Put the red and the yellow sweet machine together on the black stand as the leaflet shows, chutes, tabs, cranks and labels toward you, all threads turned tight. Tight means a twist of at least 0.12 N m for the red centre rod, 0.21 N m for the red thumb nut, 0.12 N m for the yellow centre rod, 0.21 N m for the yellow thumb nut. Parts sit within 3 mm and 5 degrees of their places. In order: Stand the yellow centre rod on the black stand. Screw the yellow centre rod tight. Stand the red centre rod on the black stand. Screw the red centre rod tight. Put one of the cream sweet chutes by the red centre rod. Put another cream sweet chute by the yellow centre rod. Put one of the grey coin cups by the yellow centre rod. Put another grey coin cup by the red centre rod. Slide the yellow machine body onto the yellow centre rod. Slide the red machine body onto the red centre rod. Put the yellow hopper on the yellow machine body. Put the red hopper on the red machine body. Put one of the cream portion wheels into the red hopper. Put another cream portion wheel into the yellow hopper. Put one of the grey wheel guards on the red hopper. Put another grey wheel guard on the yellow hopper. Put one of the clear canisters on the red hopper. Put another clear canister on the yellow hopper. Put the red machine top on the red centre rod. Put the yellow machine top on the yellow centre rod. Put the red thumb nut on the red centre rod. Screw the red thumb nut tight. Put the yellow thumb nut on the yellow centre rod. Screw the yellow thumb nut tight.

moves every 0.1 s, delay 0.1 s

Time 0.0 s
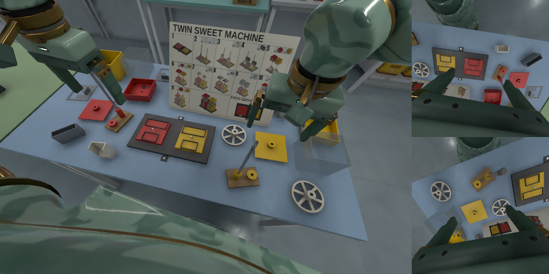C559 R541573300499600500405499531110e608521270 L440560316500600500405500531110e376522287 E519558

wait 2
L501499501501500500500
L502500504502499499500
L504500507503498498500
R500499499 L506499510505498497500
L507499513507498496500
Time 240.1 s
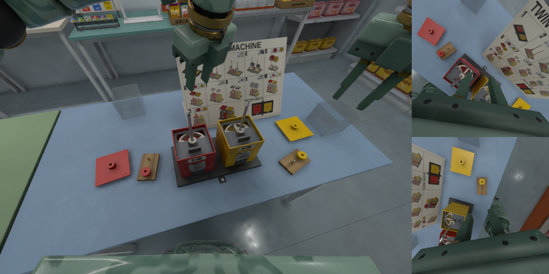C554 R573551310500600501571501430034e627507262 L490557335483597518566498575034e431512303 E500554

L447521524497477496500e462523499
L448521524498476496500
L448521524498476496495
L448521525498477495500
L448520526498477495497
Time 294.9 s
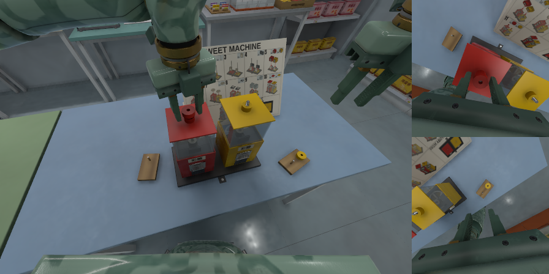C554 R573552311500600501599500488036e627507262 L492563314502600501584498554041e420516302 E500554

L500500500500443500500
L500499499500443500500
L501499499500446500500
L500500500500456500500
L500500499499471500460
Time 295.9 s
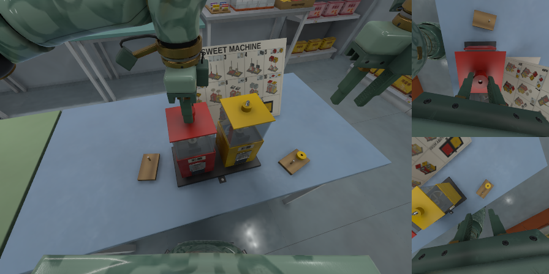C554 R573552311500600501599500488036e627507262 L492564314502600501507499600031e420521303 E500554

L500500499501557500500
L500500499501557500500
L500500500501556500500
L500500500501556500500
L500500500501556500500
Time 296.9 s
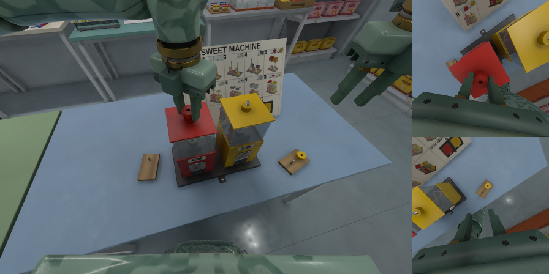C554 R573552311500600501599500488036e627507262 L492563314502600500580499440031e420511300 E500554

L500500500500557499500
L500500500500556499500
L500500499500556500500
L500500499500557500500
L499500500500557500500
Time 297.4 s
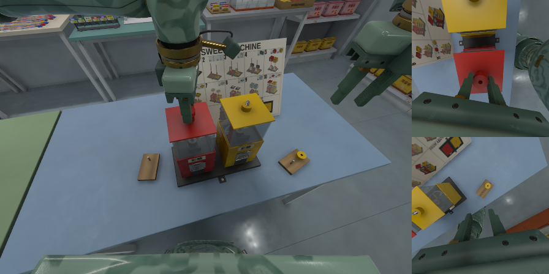C554 R573552311500600501599500488036e627507262 L492564314502600501486501401031e420507299 E500554

L499500499500556500500
L500500499500556500500
L500500500500556500500
L500500499500557500500
L500500499500557500500
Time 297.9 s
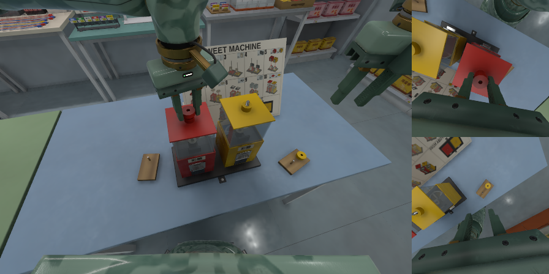C554 R573552311500600501599500488036e627507262 L492564314502600501407502465031e421505298 E500554

L499500499500555500500
L499500499500544500500
L499500499500532500500
L499500499500517500500
L499500499500506500500
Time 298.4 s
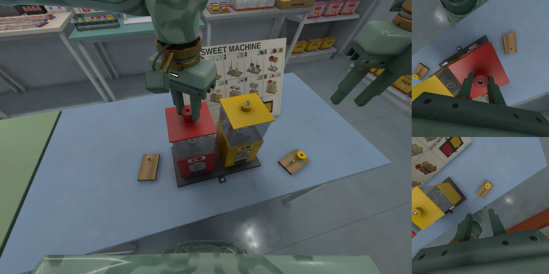C554 R573552311500600501599500488036e627507262 L492564314502600501415501553031e421503297 E500554

hold
hold
L499500499500483500510
L499500499500465500500
L500500500500453499500
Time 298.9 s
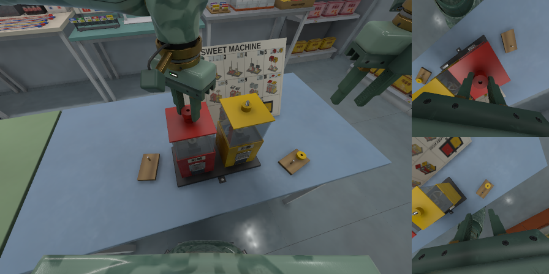C554 R573552311500600501599500488036e627507262 L492564314502600501412501547041e421503297 E500554

L501499500500446499500
L500499500500444500500
L500500500500444500500
L500500499500443500500
L500499499500443500500
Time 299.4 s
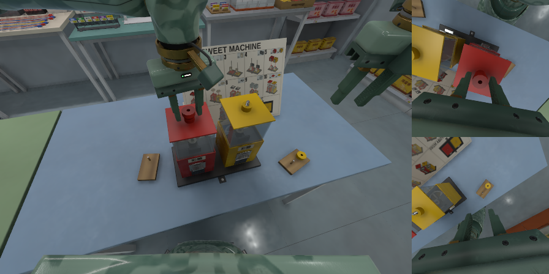C554 R573552311500600501599500488036e627507262 L492564314502600501418502443041e420506298 E500554

L500499499500444500500
L500500500500444500500e498508503
L500500500500444500500
L500500499500443500500
L500499499500443500500
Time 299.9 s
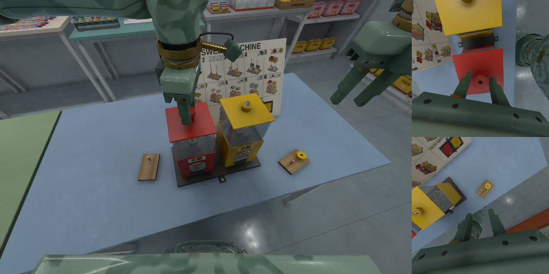C554 R573552311500600501599500488036e627507262 L492564315502600500500500400041e420509299 E500554

L500499500500444500500
L500500500500444500500
L500500499500444500500
L500500499500444500500
L500499499500444500500
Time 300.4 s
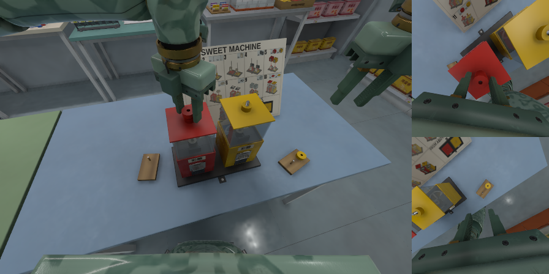C554 R573552311500600501599500488036e627507262 L492564314502600500588498452041e420512300 E500554

L500499500500444500500
L500500500500443500500
L500500499500443500500
L500500499500444500500
L500499499500444500500
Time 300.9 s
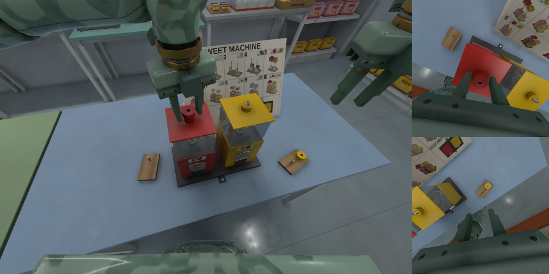C554 R573552311500600501599500488036e627507262 L492564314502600501584498554041e420516302 E500554

L500499499499444500500
L500500500499444500500
L500500500500445500500
L500499499500455500500
L500500499500471500460e501509502
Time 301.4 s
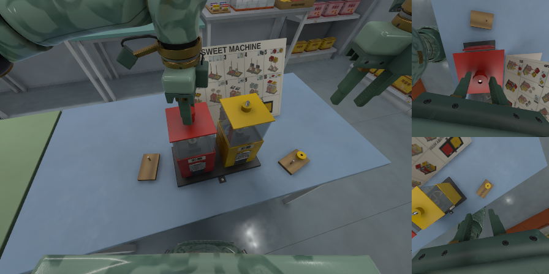C554 R573552311500600501599500488036e627507262 L492564315502600501494499600041e420521303 E500554

L500500499500500500500
L500500499500528500500
L500500499500545500500
L500500499500553500500
L500500500500556500500
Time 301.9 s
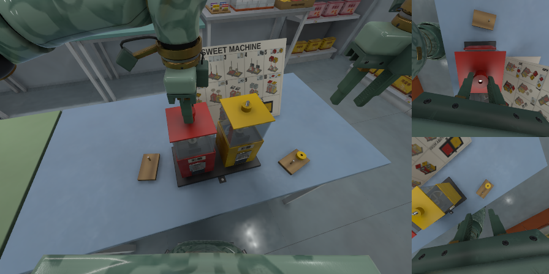C554 R573552311500600501599500488036e627507262 L492564314502600501518499598031e420520303 E500554

L500500500501556500500
L499500500501557500500
L500500500501557500500
L500500500501556500500
L500500500501556500500
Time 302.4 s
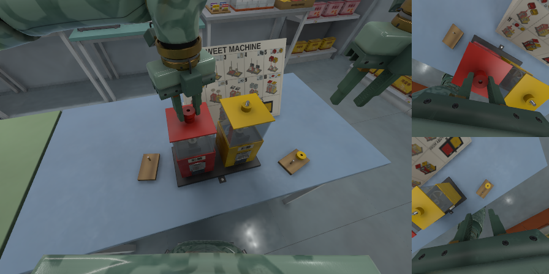C554 R573552311500600501599500488036e627507262 L492564314502600500591498541031e420515302 E500554

L500500500501557500500
L500500500501557500500
L500500500501556499500
L500500500501556499500
L500500500501557499500
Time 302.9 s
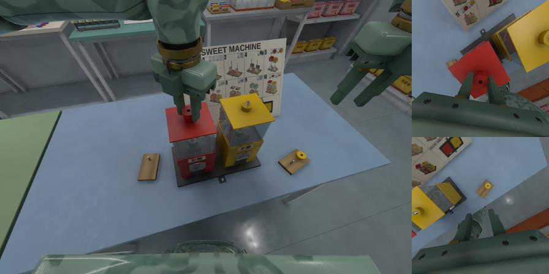C554 R573552311500600501599500488036e627507262 L492564314502600500580499440031e420511300 E500554

L500501500500557500500
L500501500500556500500
L500501499500556500500
L500501499500557500500
L500501499500557500500
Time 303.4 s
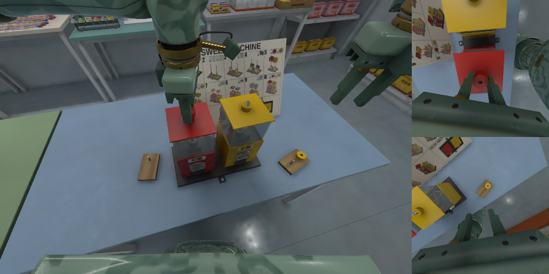C554 R573552311500600501599500488036e627507262 L492564315502600501486501401031e420507299 E500554

L500501499500557500500
L500501499500556500500
L500501499500556500500
L500501499500556500500
L499501499500557500500
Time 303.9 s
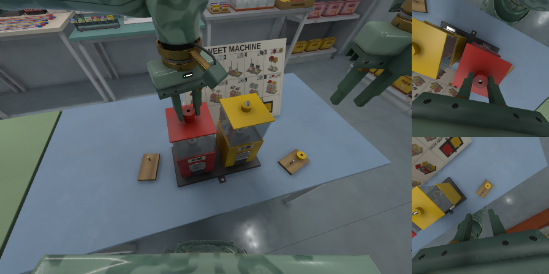C554 R573552311500600501599500488036e627507262 L492564314502600501406502465031e421505298 E500554

L499501499500555500500
L500501499500544500500
L499501499500532500500
L499501499500518500500
hold
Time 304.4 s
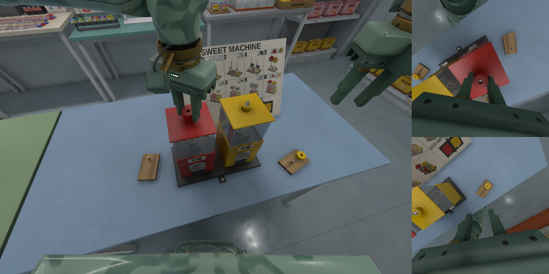C554 R573552311500600501599500488036e627507262 L492564315502600501415501553031e421503297 E500554

hold
L499501499500483500510
L499501499500465500500
L500500500500453499500
L501499500500447499500
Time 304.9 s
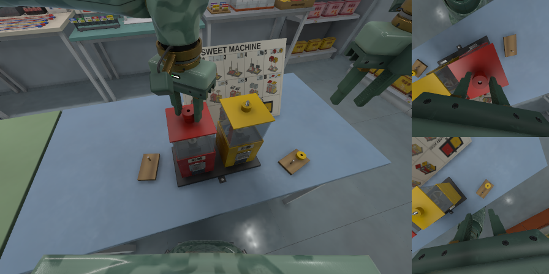C554 R573552311500600501599500488036e627507262 L492564314502600501406501533041e421504297 E500554

L500499499500444500500e500507503
L500499499500443500500
L500500499500443500500
L500500500500444500500
L500500500500444500500
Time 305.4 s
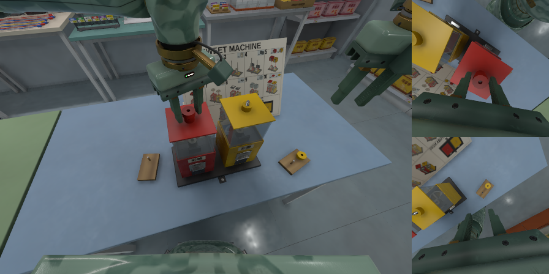C554 R573551311500600501599500488036e627507262 L492564314502600501432502427041e420507299 E500554

L500499499500444500500
L500499499500444500500
L500500499500444500500
L500500500500443500500
L500499500500443500500
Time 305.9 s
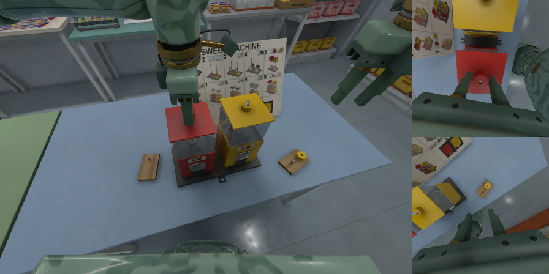C554 R573552311500600501599500488036e627507262 L492564314502600500521500402041e420509299 E500554

L500499499500444500500
L500500499500444500500
L500500499500444500500
L500500500500443500500
L500499500500443500500
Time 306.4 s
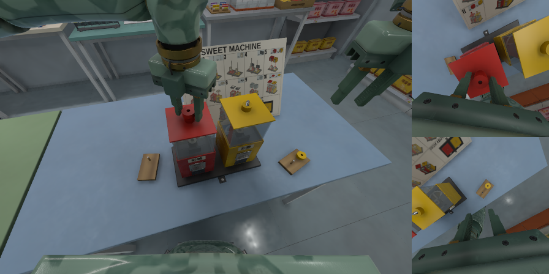C554 R573552311500600501599500488036e627507262 L492564314502600500596498471041e420512301 E500554

L500500499500444500500
L500500499500444500500
L500499499500444500500
L500499499499444500500
L500500500500444500500
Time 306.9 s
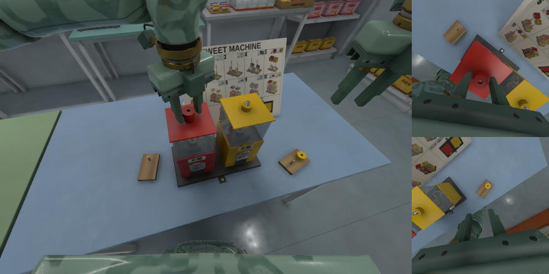C554 R573552311500600501599500488036e627507262 L492564314502600501563498577041e420518302 E500554

L500500500500443500500
L500500499499445500500
L500500499499456500500
L500499500500471500460
L500499499500500500500
